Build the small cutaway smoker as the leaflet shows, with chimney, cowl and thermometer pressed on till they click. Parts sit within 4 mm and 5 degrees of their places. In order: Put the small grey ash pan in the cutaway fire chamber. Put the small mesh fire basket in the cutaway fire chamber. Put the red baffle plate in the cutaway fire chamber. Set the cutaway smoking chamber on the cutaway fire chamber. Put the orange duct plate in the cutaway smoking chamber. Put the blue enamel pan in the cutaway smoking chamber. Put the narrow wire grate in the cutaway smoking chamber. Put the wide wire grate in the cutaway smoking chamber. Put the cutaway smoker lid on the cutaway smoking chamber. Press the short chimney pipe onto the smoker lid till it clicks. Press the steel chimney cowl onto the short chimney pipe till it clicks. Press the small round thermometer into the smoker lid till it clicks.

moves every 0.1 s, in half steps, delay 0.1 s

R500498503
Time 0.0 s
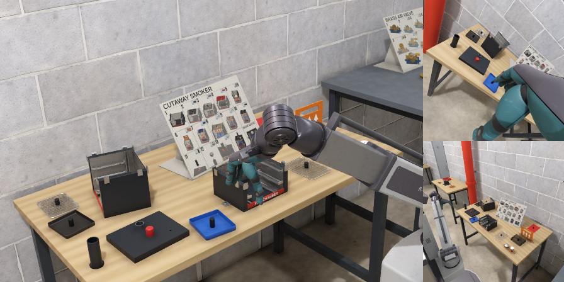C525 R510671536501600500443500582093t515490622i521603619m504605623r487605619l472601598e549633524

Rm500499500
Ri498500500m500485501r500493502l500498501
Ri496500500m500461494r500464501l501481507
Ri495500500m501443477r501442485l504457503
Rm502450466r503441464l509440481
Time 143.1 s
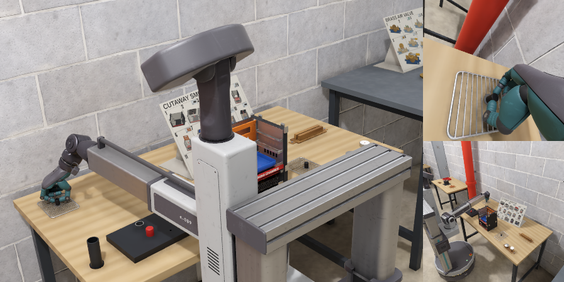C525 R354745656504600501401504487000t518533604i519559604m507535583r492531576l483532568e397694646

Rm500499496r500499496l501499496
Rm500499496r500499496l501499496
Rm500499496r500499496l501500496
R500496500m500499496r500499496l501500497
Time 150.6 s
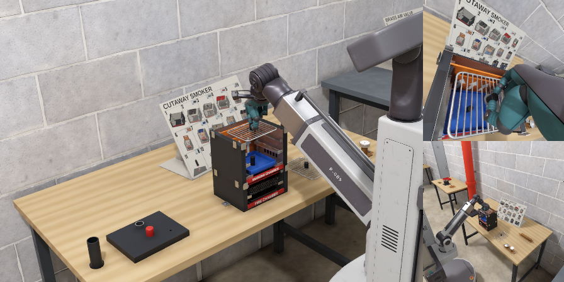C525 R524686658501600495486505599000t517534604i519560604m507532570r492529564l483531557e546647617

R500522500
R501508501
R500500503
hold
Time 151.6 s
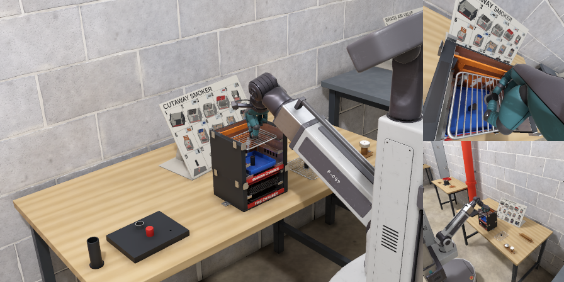C525 R524692658502600497486503599000t517534604i519560604m507532570r492529564l483531557e545652617

R499512501
R499514499
R499514499
R497514500
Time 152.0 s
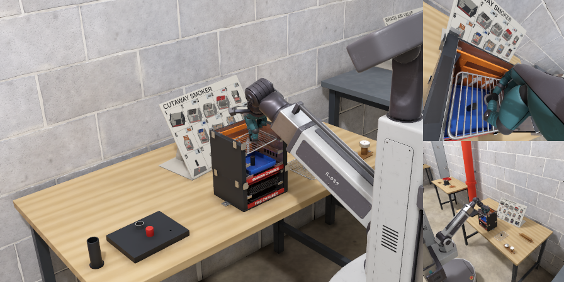C525 R524694658506600501487500599000t517534604i519560604m507532570r492529564l483531557e543655615

R500514503496500504500
R502514504492500509500
R503508506
hold
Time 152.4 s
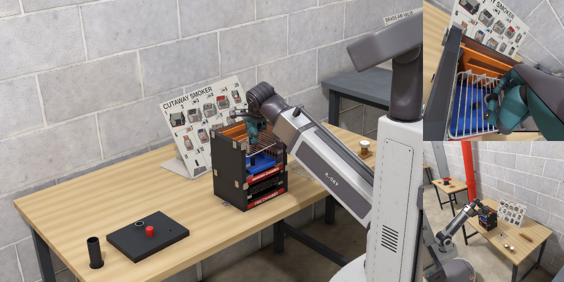C525 R524697658504600498487502599000t517534604i519560604m507532570r492529564l483531557e544657615

hold
hold
R501508501502500504500
R500516500503498508500
R500522500508498510500
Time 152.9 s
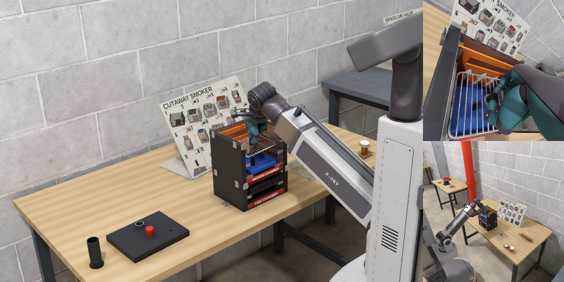C525 R524698658502600498487502599000t517534604i519560604m507532570r492529564l483531557e545658616

R500524503510500509500
R503522500
R504516498
R500512500496500496500
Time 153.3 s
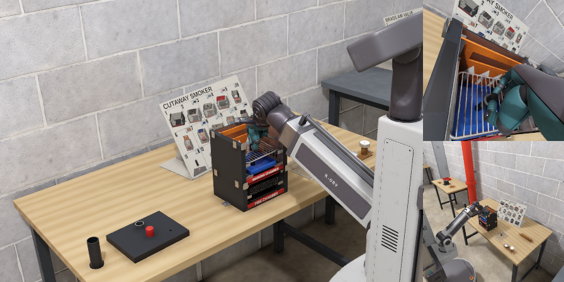C525 R524703658496600503487496599000t517534604i519560604m507532570r492529564l483531557e549664613

R499510504491500492500
hold
R500502503496500499500
hold
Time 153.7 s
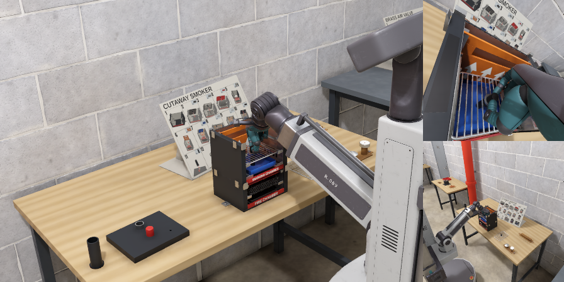C525 R524705658499600500487500599000t517535604i518560605m507532570r492529564l483531557e547664614

hold
R500504503t500504498i501493497
Rt500501499i500498499r500500499
Rt500499500i500501500r500500499
Rr499500500
Rt500499500i500501500r499500500
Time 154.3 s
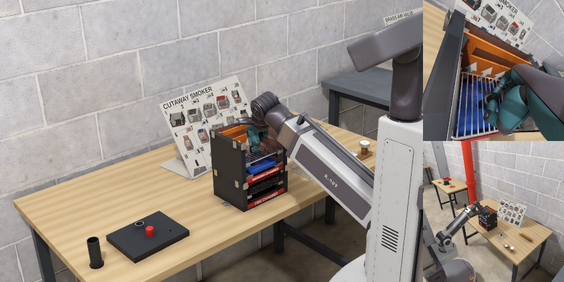C525 R524705658499600499487501599000t517534604i518562605m507532570r493529564l483531557e547664615

Rt500498500r500500499
Rt500496501i499503500r500500499
Rt499492500i499507501m500501505r500500503l500500503
Rt500491500i499509500m500502510r499501507l500500505
Rt500492501i499509500m500502511r499501505l499501510
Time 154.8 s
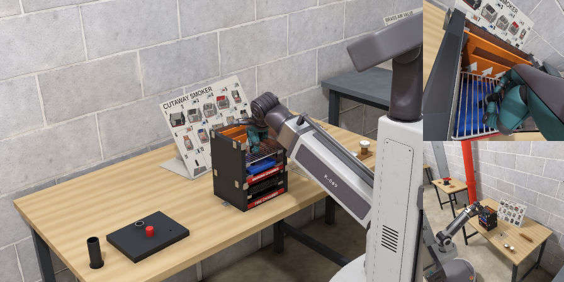C525 R524705658499600499487501599005t517529604i518565605m507532571r492529565l483531557e547664615

Rt500496501m499503510r500500503l500500506
Rm499502507r500501503l500500503
R499496501r500501503l500500505
R500482503m500501502r500501503
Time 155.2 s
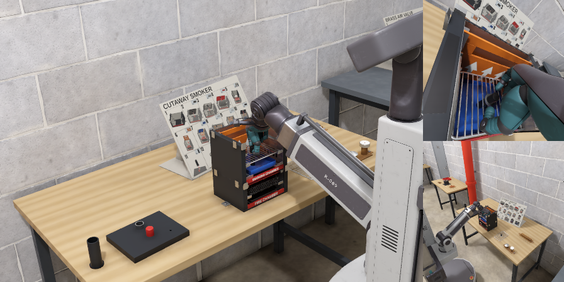C525 R524705658499600499487501599018t517522605i517574605m506535584r492530572l482531565e547664615

R500462503r500501503
R501434501m500501501r499501503l500501502
R501410501
R503396506l500501501
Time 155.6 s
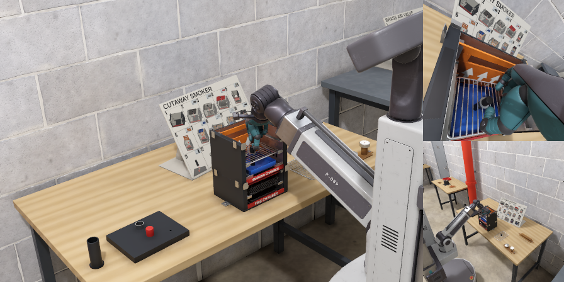C525 R524697658499600499487501599019t517522605i517575605m506536586r492531577l482531569e547658615

R511396515500502500500l501501501
R532424542499506499500
R555460570499510499500
R570486583499510499500
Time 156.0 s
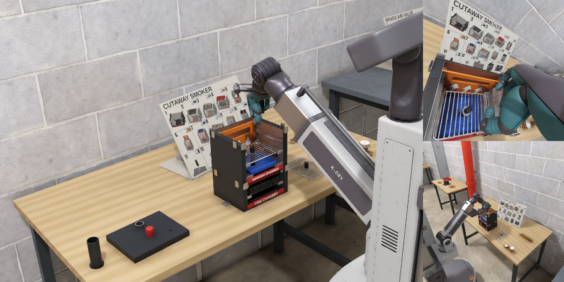C525 R527678661499600499489501599019t517521605i517575605m506536586r491532578l482532570e547641619

R576496586500512500500
R582500583500512500500
R584502580500512500500
R587508574500512497500
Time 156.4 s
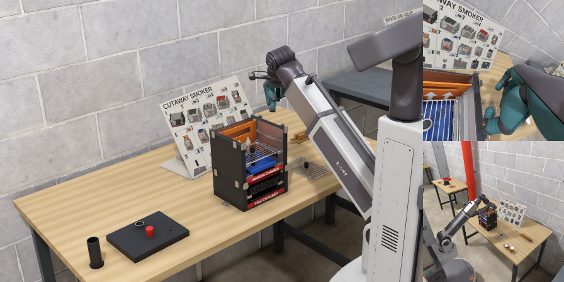C525 R542675678499600498497502600019t517521605i517575605m506536586r491532578l482532570e558638634

R585518570500512497500
R583536563500510500500
R577556555500510500500
R564580542500508497500
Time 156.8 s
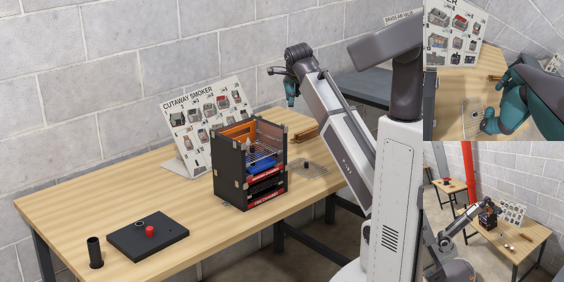C525 R560679693499600497504503600019t517521605i517575605m506536586r491532578l482532570e571640646

R547594532500506497500
R532606521501504499500
R522610515
R517610511500502500500
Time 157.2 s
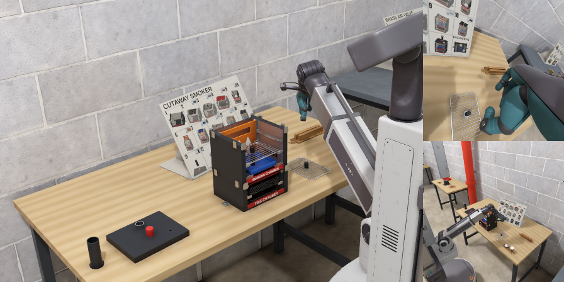C525 R571698699499600496509504600019t517522605i517575605m506536586r491532578l482532570e579656651

R515612511500502500500
R515610511500502500500
R516602509
R515582508501502499500
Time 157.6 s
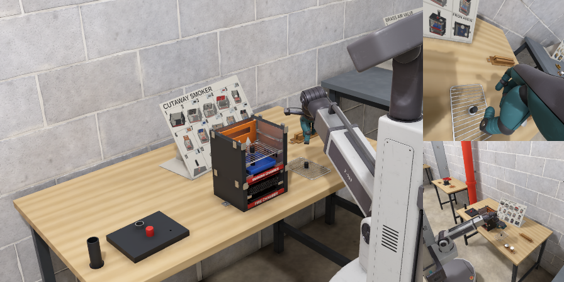C525 R575721701499600496510504599019t517522605i517575605m506536586r491532578l482532570e582676652

R509562505
R503534503500502500500
hold
hold
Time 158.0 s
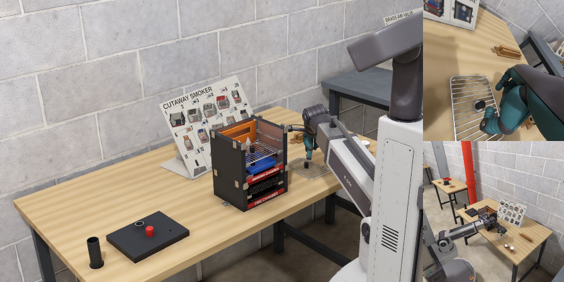C525 R577734702499600497511504599019t517522605i517575605m506536586r491532578l482532570e583687652

hold
hold
R498514496t500501499i500498500
R498528493t501505499i501495500
R497536494500502497500
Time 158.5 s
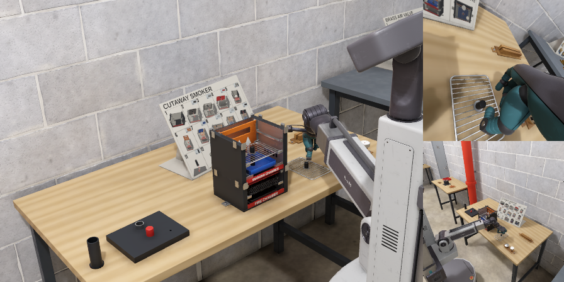C525 R577735702499600496512504599019t517522605i517574605m506536586r491532578l482532570e583688652

R499536499t501504500i501495500
R500534500t500502500i500495500
R500528500t500502500i500495500
R499516501t500502500i500495499
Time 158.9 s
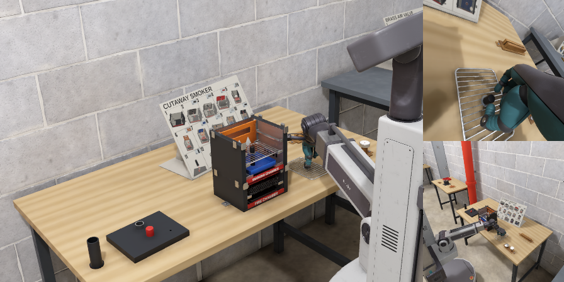C525 R577743701500600496512504599010t518527604i518568606m506536586r491532578l482532570e583694651

Rt500503500i501495499
Rt500503500i501495499
Rt500503500i501495499
R500500500t500503500i500495499
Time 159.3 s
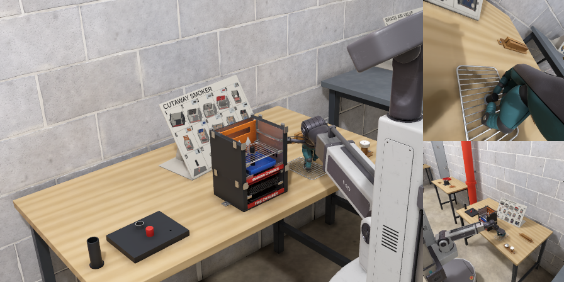C525 R577745701500600496513504599004t517530604i519562605m506536586r491532578l482532570e583695651

Rt500503500i500499500
Rt500501499i500498499
Rt501503497i501495497m500499497r500499496l501500498
Rt501506496i502492495m500498496l501499496
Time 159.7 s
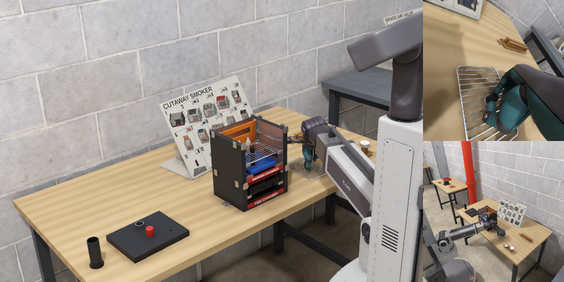C525 R577745701500600496513504599001t517532604i519560605m506536586r491532578l482532570e583695650

Rm500498496r501499496l502499496
Rt500507497i501492495m501498496r501499496l502500496
Rm501498496r500499496l502500496
Rm500499496r500499496l501499496
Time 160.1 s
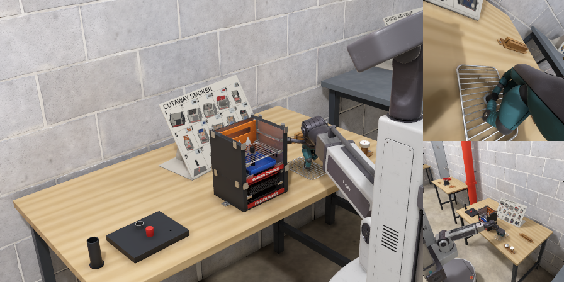C525 R577745701500600496512504599000t518534604i519559604m507534581r492530573l483531564e583695650

Rm500499496r500499496l500499496
R499498501m500499496r500499496l500500497
R499484501m500499496r500499496l500500497
R500464500m500499496r500499496
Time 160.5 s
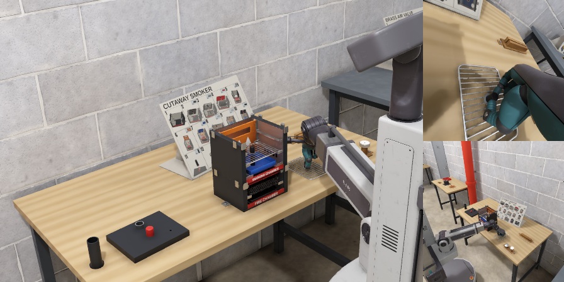C525 R577744701500600496512504599000t518534604i519559604m507532576r492529569l483530559e583695651

R500438500m500499496r500500496l500501498
R501414501
R499400501m500500497r500500497
R499390501
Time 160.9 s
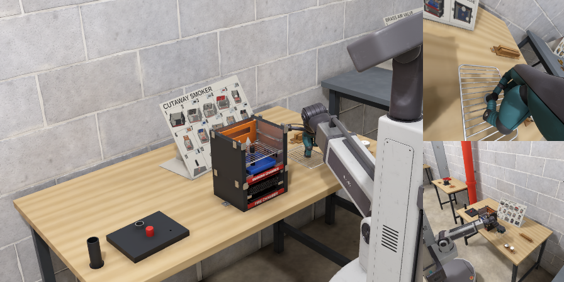C525 R577730701500600497513503599000t518534604i519559604m507531572r492529565l483531557e583686651

R499386501
R500388500
R500386500
R499386501
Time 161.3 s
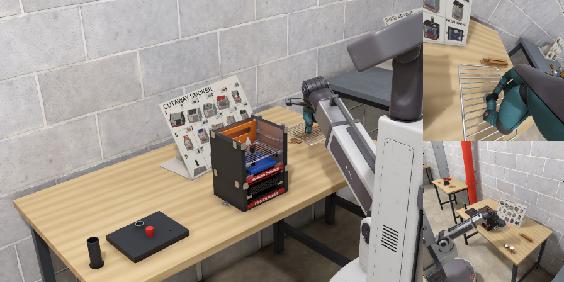C525 R577706701500600497512503599000t518534604i519559604m507532570r492528564l483531556e582666652

R494386500500498500500
R489390498500492500500
R474398495499482501500
R459410492499474501500
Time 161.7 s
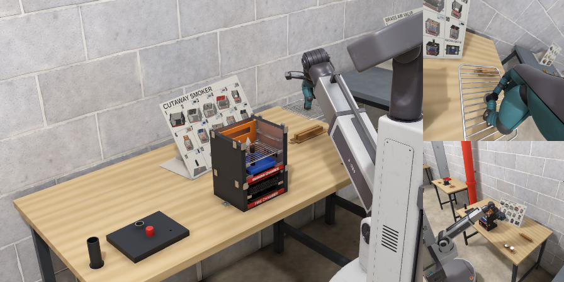C525 R575683700500600497509503600000t518534604i519559604m507532570r492528564l483531556e582646653

R446438488500468500500
R441462484499464499500
R443484483499462499500
R442494480499462501500
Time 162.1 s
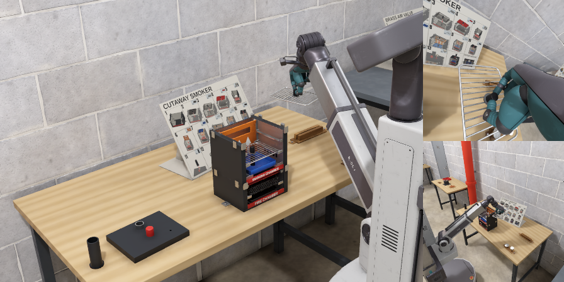C525 R564671697502600496485504599000t518534604i519559604m507532570r492528564l483531556e578633652

R444502476499460501500
R445502474499462501500
R446502473499462501500
R448502468497462500500
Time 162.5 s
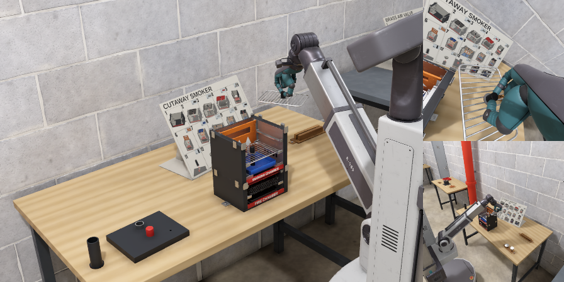C525 R552671692502600496458504591000t518534604i519559604m507532570r492528564l483531556e574633650

R450504465499462499500
R453506465500462500500
R453506462499462501500
R456506462497462500500
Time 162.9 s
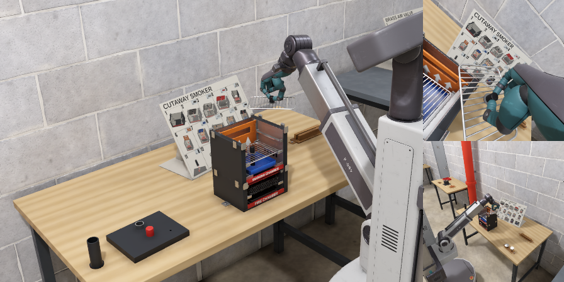C525 R542672685504600497435505576000t518534604i519559604m507532570r492528564l483531556e569633648

R459508459497462500500t499506496i502491496m500501500r500501498
R460510458499462501500
R463510455499462501500
R465510455499462499500
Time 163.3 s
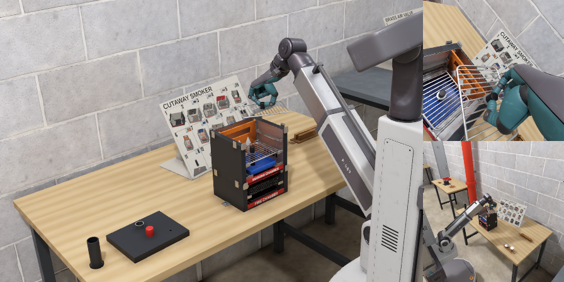C525 R533674676505600497417505555000t517534605i519559605m507533570r492529564l483531556e565635646

R468510455499462499500
R471510455499462499500
R474510454499464501500
R477508457499466501500
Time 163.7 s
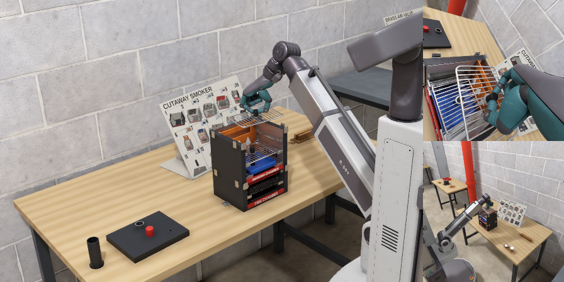C525 R527676666506600499405506530000t517534605i520560605m507533570r492529564l483531556e561636643

R484506467497474500500
R489504476499480499500
R494502489
hold
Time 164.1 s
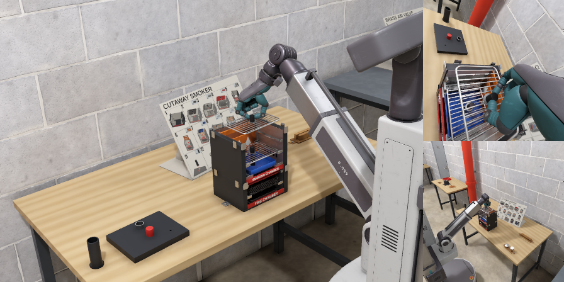C525 R524677659507600500401507513000t517534605i520560605m507533570r492529564l483531556e559638641

hold
hold
R499514504497502503500
R497528506497504506500
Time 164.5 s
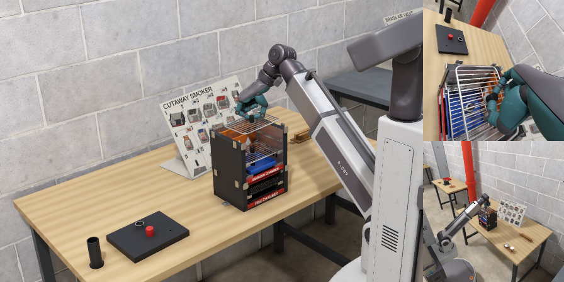C525 R523677659506600499401506513000t517534605i520560605m507533570r492529564l483531556e558638640

R500530506501502501500
R502526504504502496500
R499520501504500493500
R497516500503500497500
